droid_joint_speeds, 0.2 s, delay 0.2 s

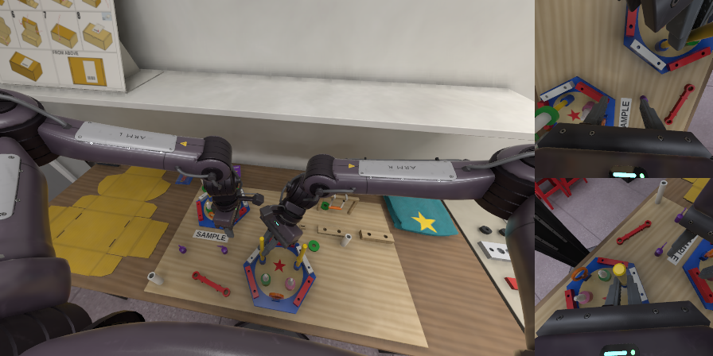R joints 96 23 -109 106 -49 28 43, 335 55 108, -41 41 -81, 70 71 0, 10. L joints 111 42 -120 121 -69 5 75, 399 167 100, 0 0 -100, -100 0 0, 58. Torso joints 690. Base. Camera 135 14 622, 68 11 -73, 16 -99 0

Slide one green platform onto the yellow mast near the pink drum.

[0.07, 0.02, 0.02, 0.03, -0.05, 0.01, 0.02, 0.78, 0.00, 0.00, 0.00, 0.00, 0.00, 0.00, 0.00, 0.48, 0.000, 0.000, 0.000, 0.00]
